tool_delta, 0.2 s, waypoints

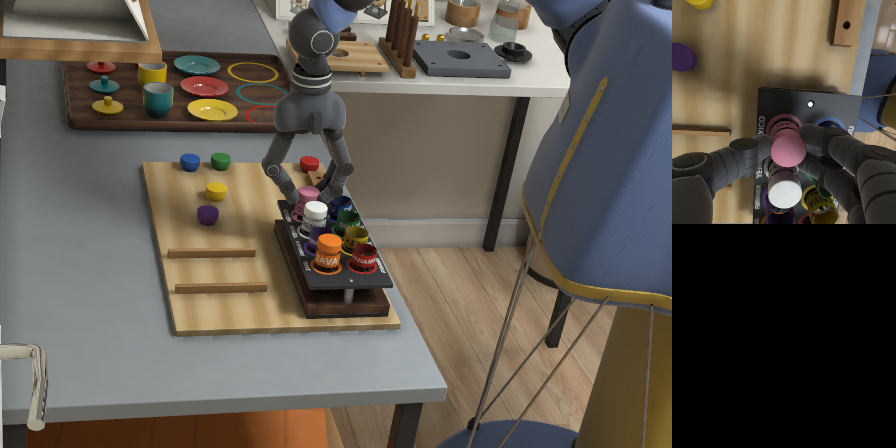R 65 843 1580, 8 100 -1, 96 -7 25, 24, tips 0 -23 176, 15 24 177, -15 24 177. Base. Camera 960, 7 49 87, 99 -13 0

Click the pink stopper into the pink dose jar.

R501499501500500500487t500502499i500499500m500499500 B500500500
